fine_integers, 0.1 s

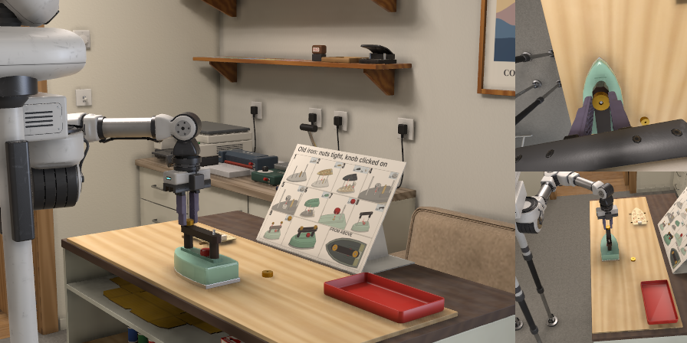R 628 118 139, 0 -1 -100, 99 15 0, 24. Base. Camera -355 -1483 580, 59 79 -17, 80 -60 0
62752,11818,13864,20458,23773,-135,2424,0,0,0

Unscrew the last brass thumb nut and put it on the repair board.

62756,11820,13864,13998,28121,-192,1563,-19,23,1
